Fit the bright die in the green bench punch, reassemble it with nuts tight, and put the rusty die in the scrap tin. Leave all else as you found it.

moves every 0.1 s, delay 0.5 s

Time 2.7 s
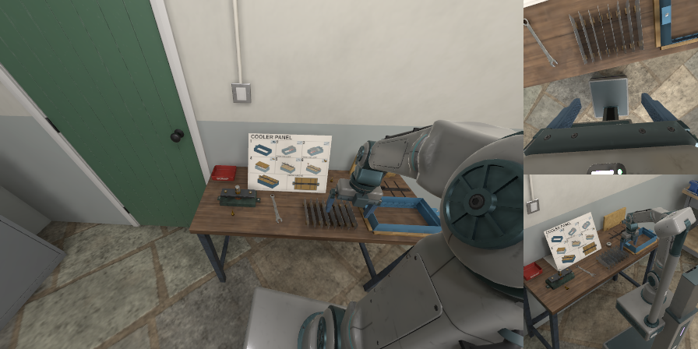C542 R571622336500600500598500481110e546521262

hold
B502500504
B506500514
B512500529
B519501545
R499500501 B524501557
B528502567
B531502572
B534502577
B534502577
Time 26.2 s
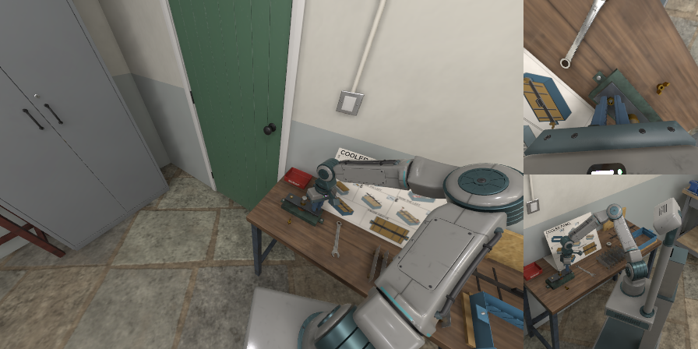C542 R562662368500600500404500472012e605562303

hold
hold
R499500500500523500500
R499500500500547500500e488486501
R499499500500558500500
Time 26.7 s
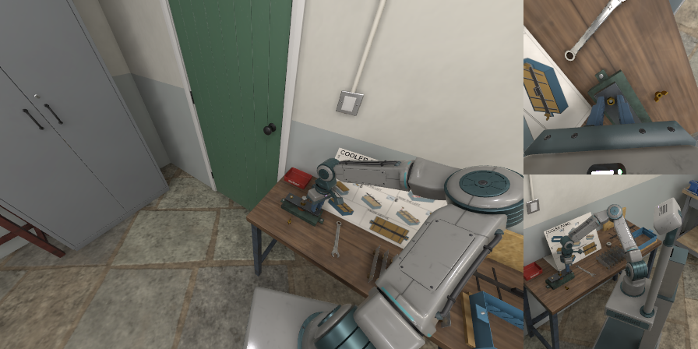C542 R562662369500600500410500456022e606564303

R501500500499558500500
R501500500499558500500
R500499500500559500500
R500499500500559500500e479484501
R500500500500559500500
R500500500499558500500
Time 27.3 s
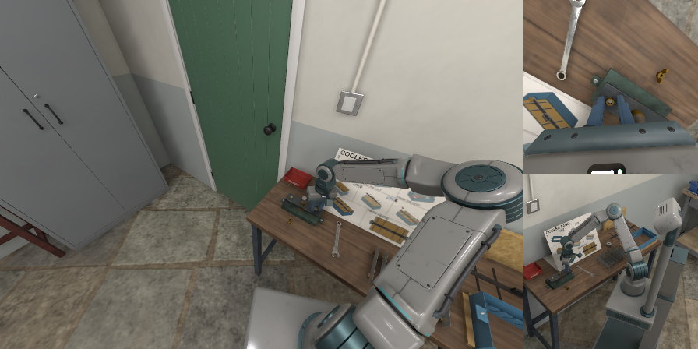C542 R562662369500600500400500507022e602560303

R499499500499558499500
R500499500499558499500e479489502
R500500500500559500500
R501500500500559500500
R500500500500558500500
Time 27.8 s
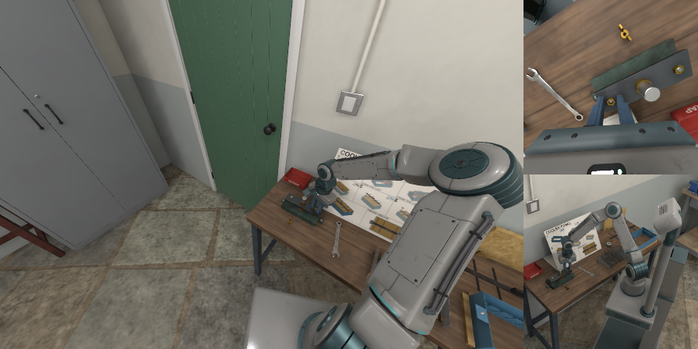C542 R562662369499600500456500590022e591551304

R499500500499558500500
R500500500499559500500
R500500500499559500500
R500499500500558499500e482494502
R500499500500558499500
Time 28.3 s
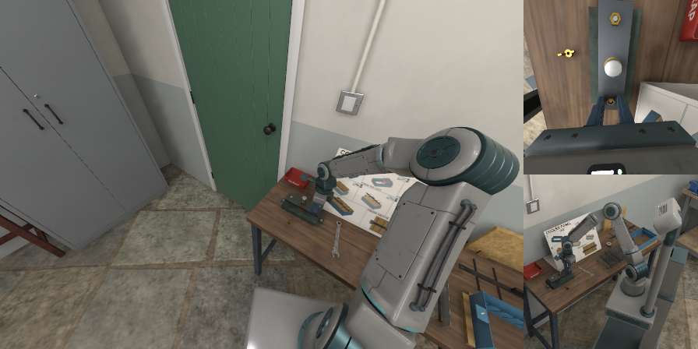C542 R562662369499600500547500588022e579544305

R501500499500558500500
R500500500500558500500
R500500500500558500500
R500500500499559500500
R500500500499559500500
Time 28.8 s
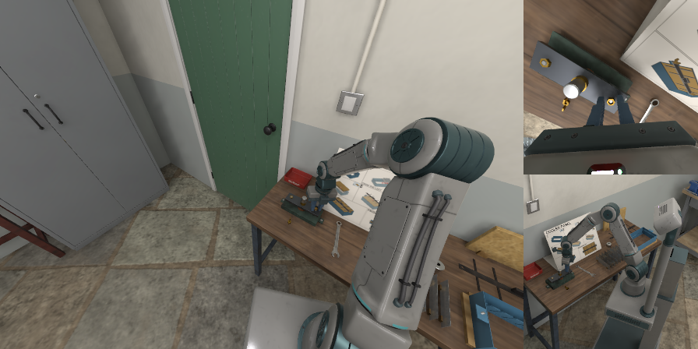C542 R562662369500600500600500493022e569541306

R500500500500558500500
R500500500500558499500e484499501
R500500500500558500500
R500500500500558500500
R500500500500558500500
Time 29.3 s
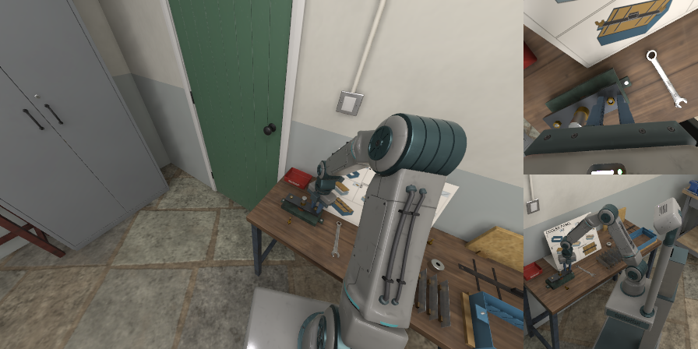C542 R562662369500600500553500415022e559539308

R500500500499555500500
R500500500500536500500
hold
hold
R500500500500500500478
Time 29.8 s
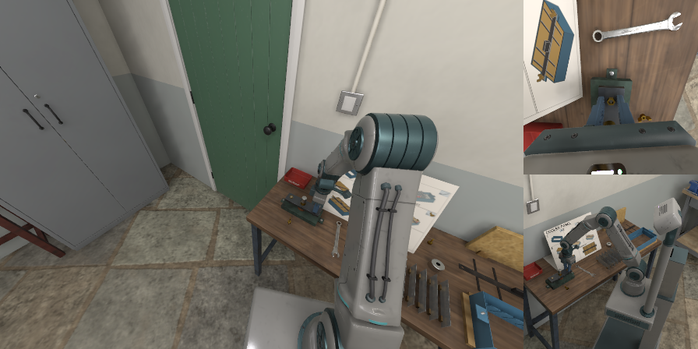C542 R562662369499600500444500417022e550539309

R500500500
hold
hold
R500500500499496500500
R500500500500476500500
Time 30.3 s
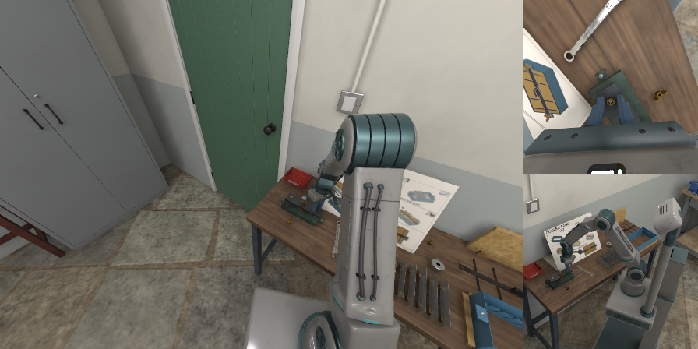C542 R562662369500600500410500456022e545539310

R500500500500455500500
R500500500500444500500
R500500500500443500500e521499497
R500500500500443500500
R500500500500442501500
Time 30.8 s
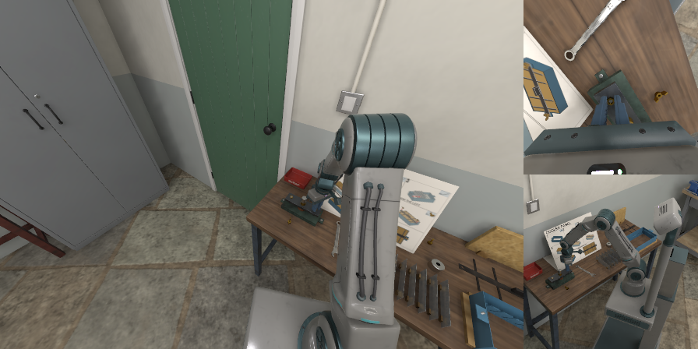C542 R562662369500600500411500455012e545539310

R500500500500442501500
R500500500500442501500
R500500500501442500500
R500500500501442500500
R500500500500442500500
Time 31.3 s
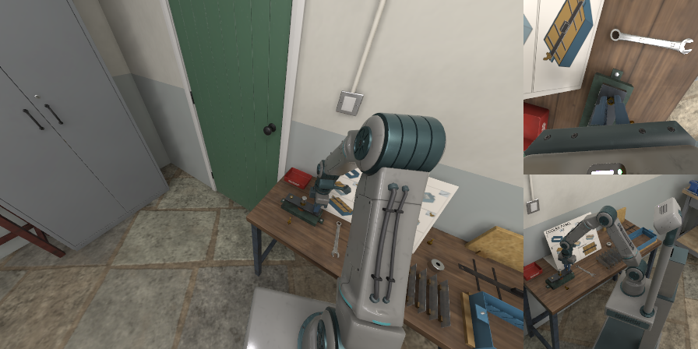C542 R562662369500600500492500400012e553539309

R500500500500442500500
R500500500500442501500e523505497
R500500500500442501500
R500500500500442500500
R500500500500442500500
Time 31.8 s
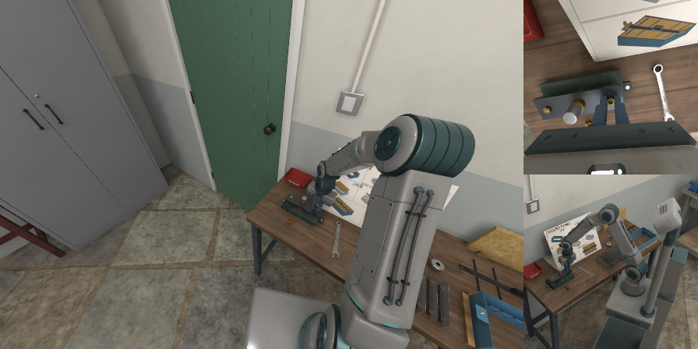C542 R562662369500600500582500443012e562539307

R500500500500442501500
R500500500500442501500e524509497
R500500500501443501500
R500500500501443500500
R500500500501442500500
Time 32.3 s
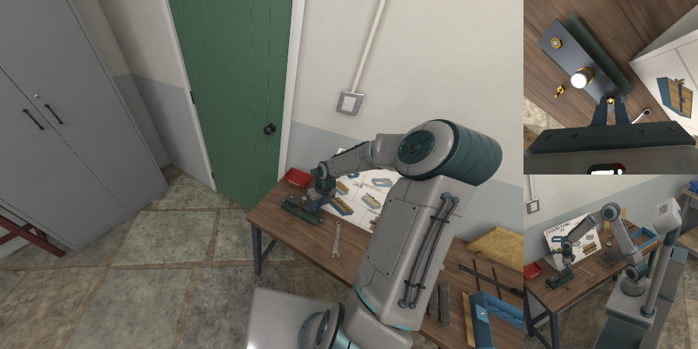C542 R562662369500600500591500542012e572542306

R500500500500442500500
R500500500500442501500e525515498
R500500500500442501500
R500500500500442500500
R500500500501442500500e523518498
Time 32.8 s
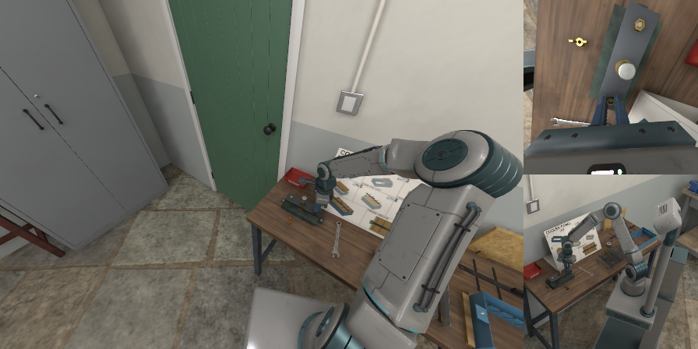C542 R562662369500600500511500599012e583546304

R500500500501442501500
R500499500500442501500
R500499500500442500500
R500499500500445500500
R500499500500462501500
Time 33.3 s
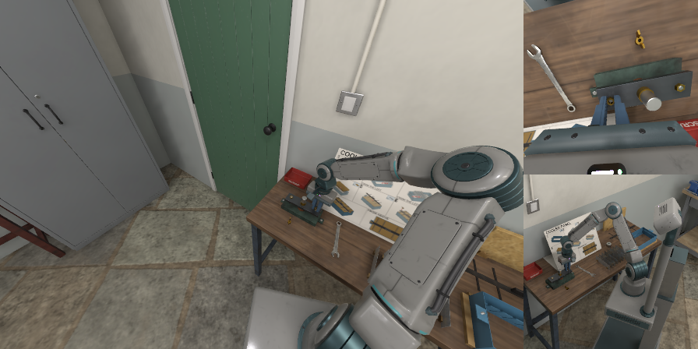C542 R562662369500600500420501559012e595553304

R500499500500481501510
hold
hold
R500501499500500500500
hold
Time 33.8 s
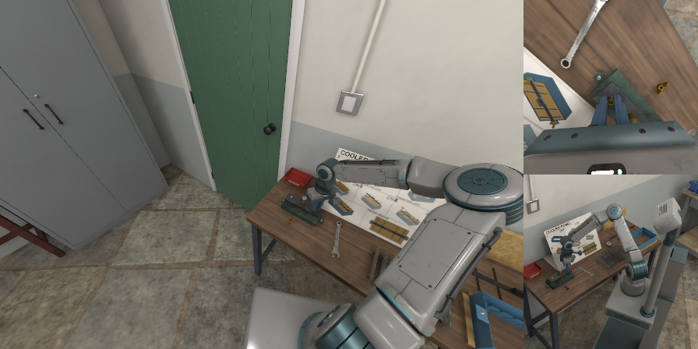C542 R562662369500600500406500465012e605563303

hold
hold
R499500500500520500500e496496500
R499500500500540500500
R499500500500549500500
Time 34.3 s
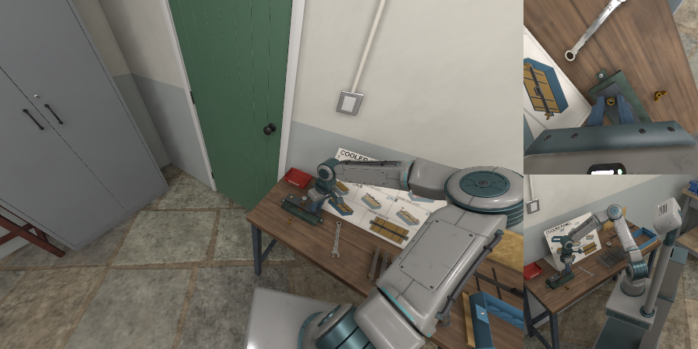C542 R562661369500600500410500456022e606564303

R500499500500550500500
R501500500499550500500
R500500500499547500500e485487502
R500500500500530500500
hold
R500499500500502500500
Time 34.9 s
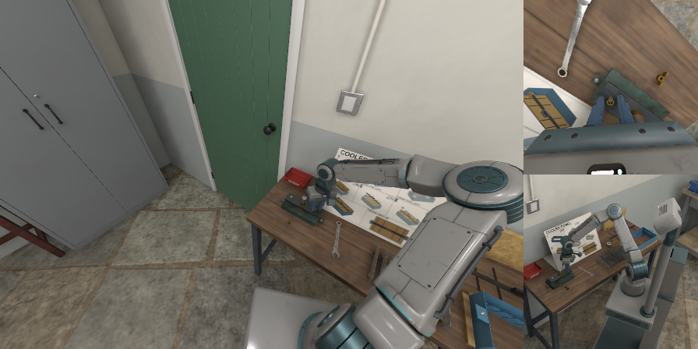C542 R562661369500600500400500499022e603560303

R500500500500500500478
R500500500
hold
hold
R500500500500497500500
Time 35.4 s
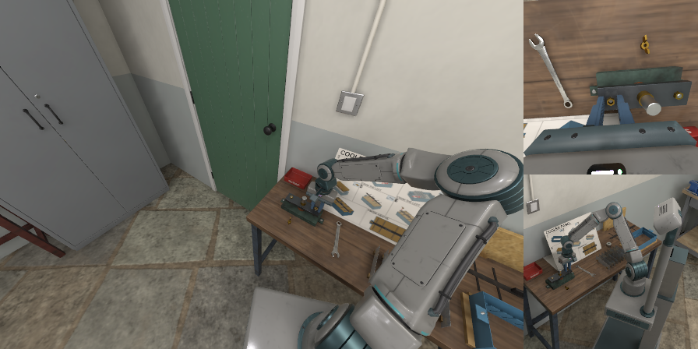C542 R562662368499600500418499558022e597555303

R500499500500481500500
R500499500500464500500
R500500500500455500500
R500500500500453500500e517517500
R500499500501453500500
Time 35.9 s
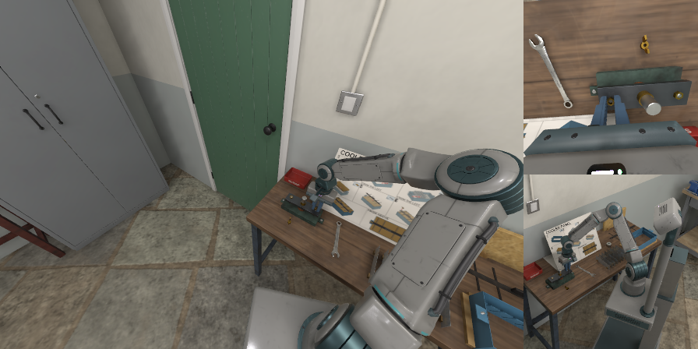C542 R562661368499600500418499558012e597555303

R500499500501456500500
R500498500500472500500
R500498500500489500500
R500498500500498500500
hold
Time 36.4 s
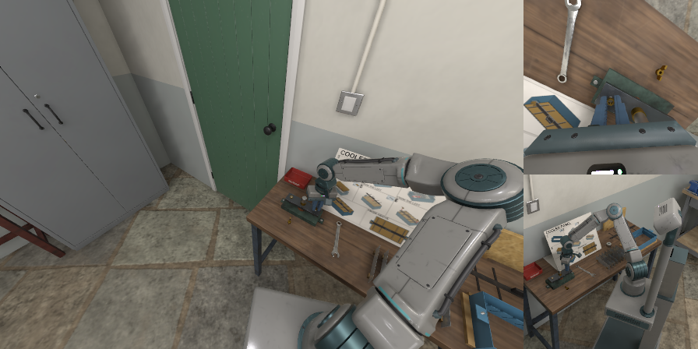C542 R562661368500600500400500494012e602560303

hold
hold
R500495500
R500491500500503500500
R497489498500516500500
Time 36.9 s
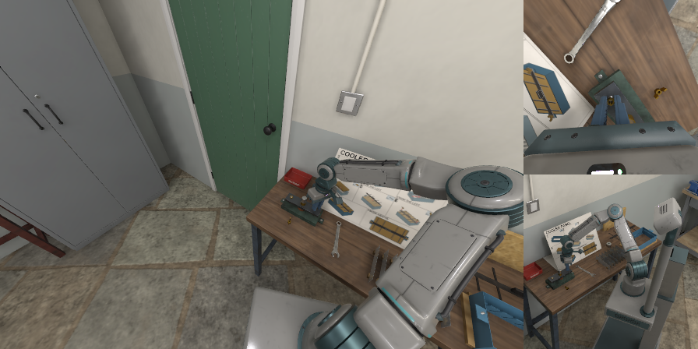C542 R562660368500600500408500461012e606563302

R493489495500531500500
R489493491500544500500e482479496
R485498487499552500500e478477497
R484502486499555500500e474477499
R484504486499556500500e471477499
R484506487500556500500e470479500
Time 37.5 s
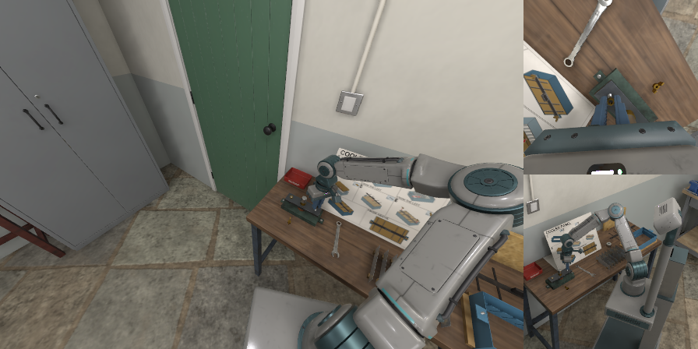C542 R561657368500600500403500475012e604561301

R485507488500556499500e470481501
R486510489500556499500
R487513490500556500500
R489516491500556500500
R492517492499556500500
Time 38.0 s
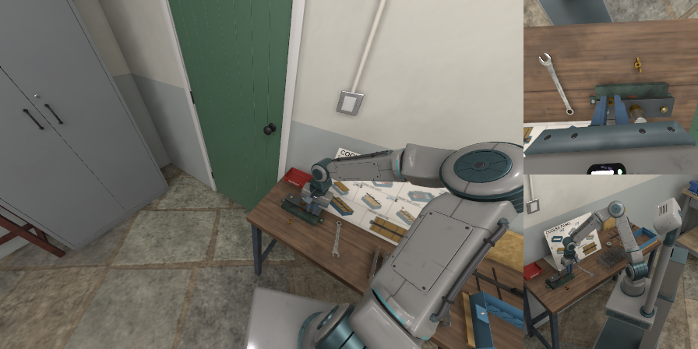C542 R555657362500600500417500555012e593549300

R494519495500556500500
R496519497500555500500
R497518498500550500500
R499516499500541500500
R500514499500524500500
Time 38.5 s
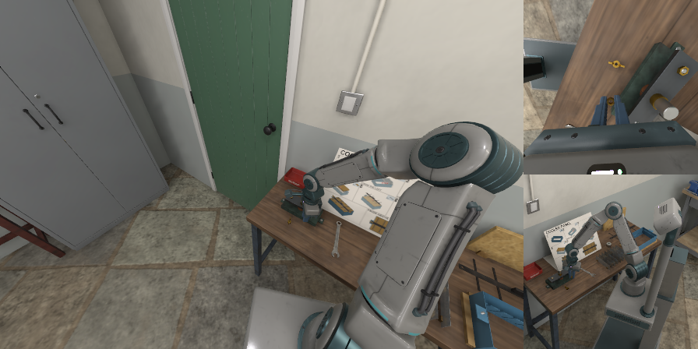C542 R547663357500600500512500599012e577541302

R500513499500509500500
R500511500
R500508500
hold
hold
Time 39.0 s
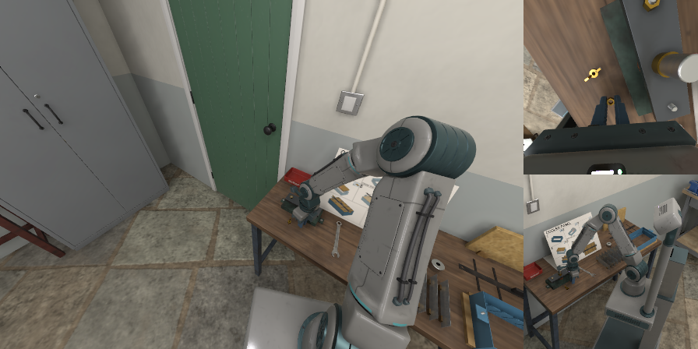C542 R545672355500600500580500560012e565541308

hold
R501500500500500500514
Re504501501
hold
hold
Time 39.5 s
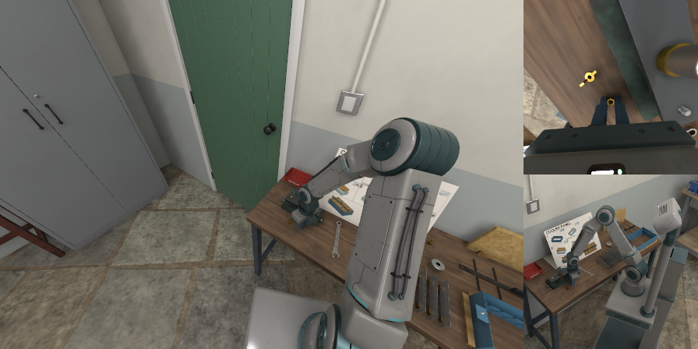C542 R545677355500600500584500554012e564543312

R499500500
hold
hold
hold
R500493500
R500486500500503500500
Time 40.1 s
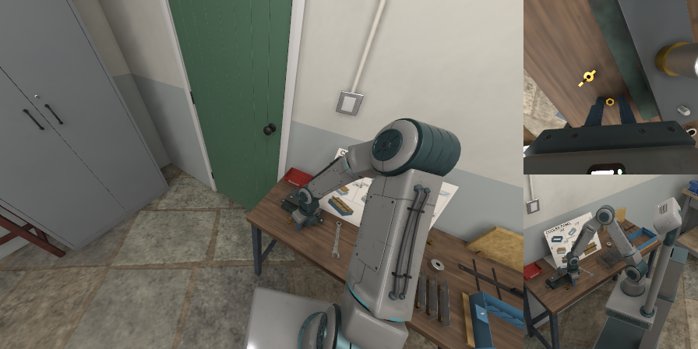C542 R545677355500600500584500554026e565544312

R500481501500515500500
R500480502500530500500
R499478505500543500500
R498477508500551500500
R497478512499554500500
R496480515499554500500
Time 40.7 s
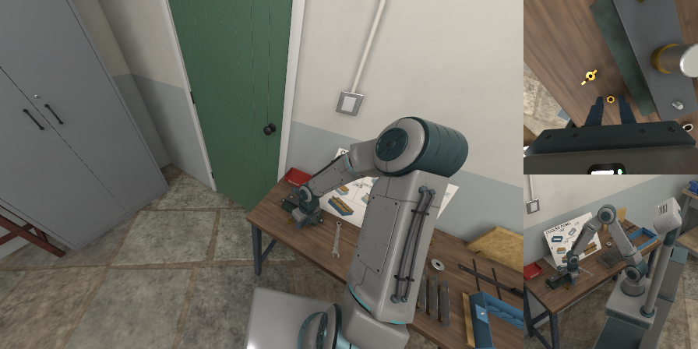C542 R545673355500600500586500551026e565542310

R495483518500554500500
R494485521500554500500e485500502
R494488522500554500500e486503506
R494491524500554500500e485505509
R493493524500555500500
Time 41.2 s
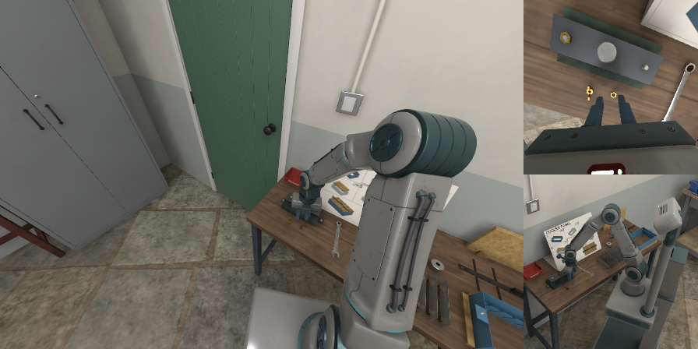C542 R544662359500600500596500471026e557536304

R493495525500555500500
R493497525500554500500
R493498525500554500500
R493500525500555500500
R494502524500554499500
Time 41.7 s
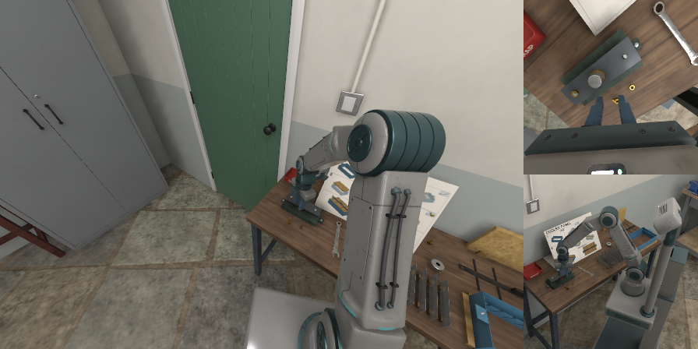C542 R541655370500600500530500405026e548536305

R495506517500548499500
R497507509500539500500
R500505503501523500500
hold
R500500500500501500500
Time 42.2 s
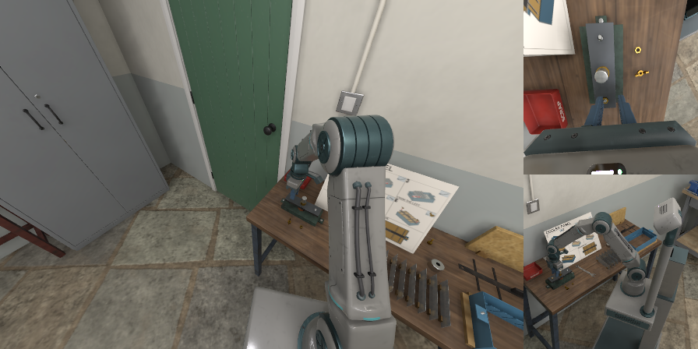C542 R538654382499600500445500416026e538541312

hold
hold
R500507500500499500500e504502503
R500513500500498500500
R501514500
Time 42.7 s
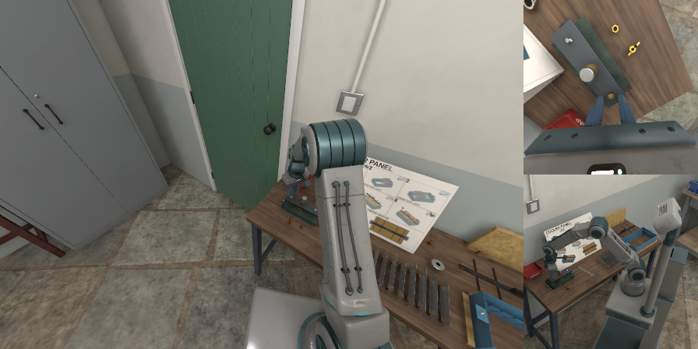C542 R537657387500600500409500459026e532545316

R500510500
R500506500
R500504500
R500502500
hold
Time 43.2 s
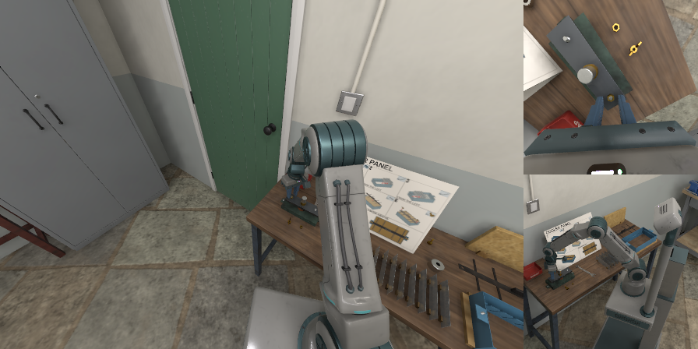C542 R537659387500600500409500458026e533546318

R500500500500500500474
hold
hold
hold
hold
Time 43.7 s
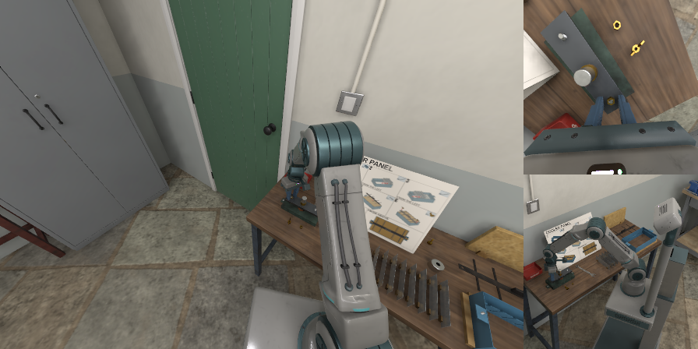C542 R537662387500600500410500457026e533547319

hold
R500500500500477500500
R500500500500455500500
R500500500501444500500
R500500500500444501500
R500500500500444501500
R500500500500444500500
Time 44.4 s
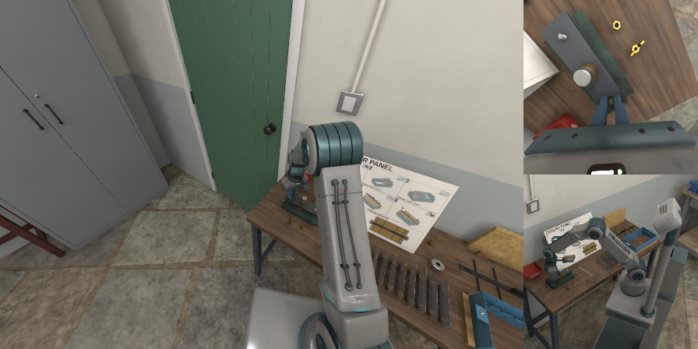C542 R537663387500600500410500457012e533547319

R500500500500444500500e521502501
R500500500500444500500
R500500500500444501500
R500500500500444501500
R499500500500444500500
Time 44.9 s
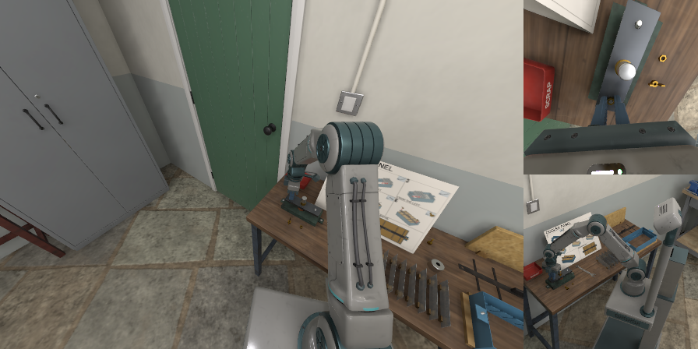C542 R537662387500600500488500401012e541547319

R499500500500444500500
R499500500500444501500
R499500500500443501500e523506502
R499500500500443501500
R499500500500444500500
